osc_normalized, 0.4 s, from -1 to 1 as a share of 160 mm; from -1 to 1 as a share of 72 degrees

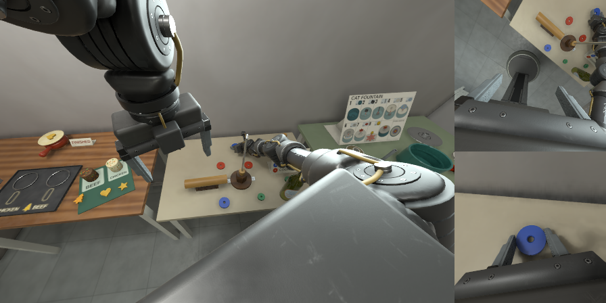R 699 -447 690, 74 0 -67, 0 -100 0, 58. L 314 -43 1252, 0 0 -100, 0 -100 0, 110. Base. Camera 116 -39 1493, 55 -32 -77, -50 -86 0

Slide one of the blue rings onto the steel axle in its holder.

[0.001, 0.001, 0.048, 0.000, 0.000, 0.000, 0.12, 0.000, 0.000, 0.000, 0.000, 0.000, 0.000, -1.00, 0.000, 0.000, 0.000]
